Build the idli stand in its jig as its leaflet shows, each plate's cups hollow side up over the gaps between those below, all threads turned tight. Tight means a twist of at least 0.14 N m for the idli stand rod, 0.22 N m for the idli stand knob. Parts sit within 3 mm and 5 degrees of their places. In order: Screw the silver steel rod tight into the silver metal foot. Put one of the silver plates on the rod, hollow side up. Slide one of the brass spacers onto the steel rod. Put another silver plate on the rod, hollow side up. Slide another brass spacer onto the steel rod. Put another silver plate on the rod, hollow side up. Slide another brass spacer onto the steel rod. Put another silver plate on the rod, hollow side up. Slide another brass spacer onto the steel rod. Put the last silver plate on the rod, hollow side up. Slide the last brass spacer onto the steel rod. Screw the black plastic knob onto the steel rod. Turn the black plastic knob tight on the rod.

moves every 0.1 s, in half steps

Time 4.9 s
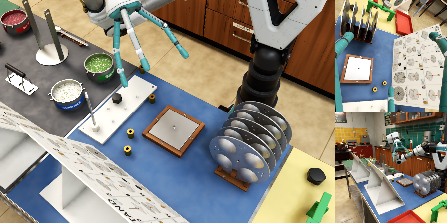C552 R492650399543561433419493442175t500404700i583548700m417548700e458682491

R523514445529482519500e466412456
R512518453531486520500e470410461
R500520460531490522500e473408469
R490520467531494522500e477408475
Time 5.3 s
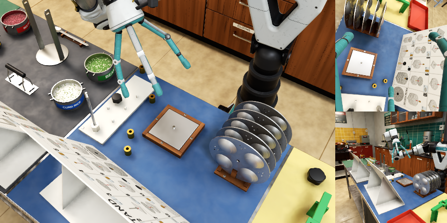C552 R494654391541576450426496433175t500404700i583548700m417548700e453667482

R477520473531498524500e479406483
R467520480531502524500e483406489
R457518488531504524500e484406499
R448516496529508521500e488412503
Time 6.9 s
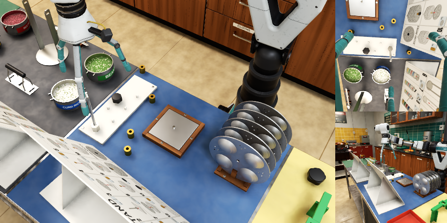C552 R453660400503600496412501452175t500404700i583548700m417548700e449620485

R465490520506510506500
R475490519504508504500
R483492515504506504500
R490496510
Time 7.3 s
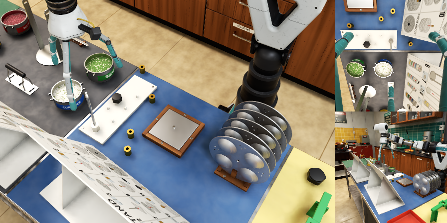C552 R447659403501600499410500457175t500404700i583548700m417548700e449617487

hold
hold
hold
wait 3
R506494502
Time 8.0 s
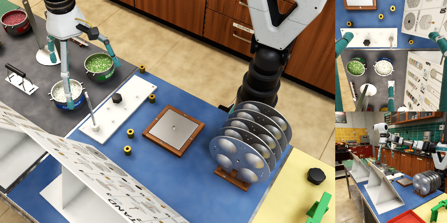C552 R447659404500600500409500457175t500404700i583548700m417548700e449617487

hold
R506494500
hold
hold
hold
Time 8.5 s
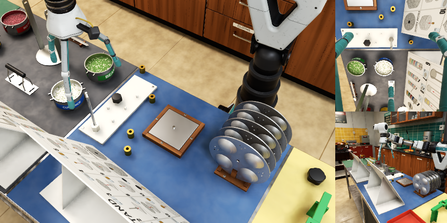C552 R447659404500600500409500457175t500404700i583548700m417548700e449617487

R504522500t500503500i498499500m502499500
R504548500t500508500i493496500m507496500e495516512
R504570500t500512500i490494500m510494500
R504578500t500511500i490495500m510495500
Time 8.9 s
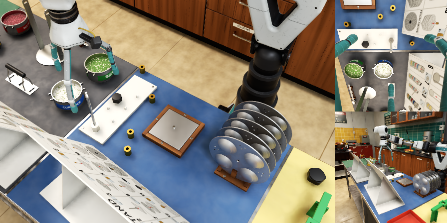C552 R447665404500600500409500458161t500413700i575543700m425543700e449619488

R504578500t500511500i490495500m509495500
R504574500t500511500i491495500m509495500
R504572500t500511500i491494500m509494500
R504570500t500511500i491494500m509494500
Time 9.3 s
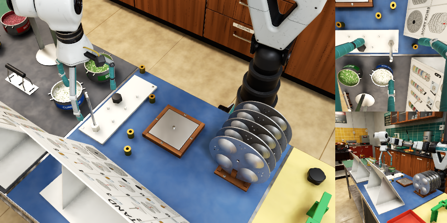C552 R447680403500600500409500458128t500430700i561535700m438535700e448624490

R504568500t500511500i491494500m510494500
R504568502t500511500i490495500m510495500
R502568502t500511500i490495500m510495500
R502570502t500511500i490494500m510494500
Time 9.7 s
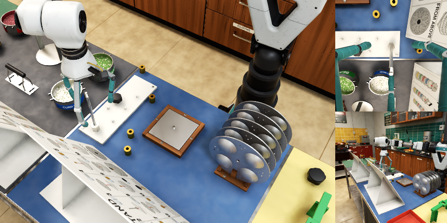C552 R447690403500600500409500457102t500444700i550529700m450529700e447629492

R504568500t500511500i490494500m510494500
R504568500t500512500i490494500m510494500
R504568500t500512500i490494500m510494500e498524504
R502566500t500512500i489494500m511494500e500520506
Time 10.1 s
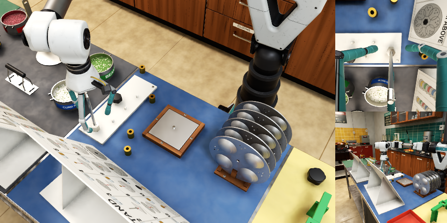C552 R447702403500600500409500457071t500460700i537521700m463521700e447633492

R502558502t500512500i489494500m511494500e500518504
R504546502498498500500t500506500i490494500m510494500e500516504
R504538502t500504500i495497500m505497500
R502530500t500504499i497498499m503498499
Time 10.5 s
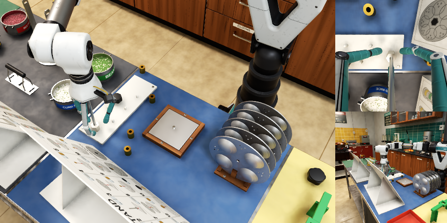C552 R447711403500600500410500457044t500471700i525514700m475514700e447635493

R502518500500500500500t500502500
hold
hold
Rt500503500i499499501m501499501
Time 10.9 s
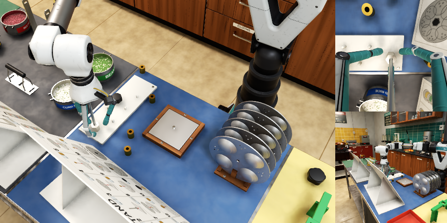C552 R447712403500600500410500457041t500473700i523513699m477513699e447636493

R502506502t500509500i494496501m506496501
Rt500513499i490494500m510494500
Rt500513500i489494500m511494500
Rt500502499i497498499m504498499
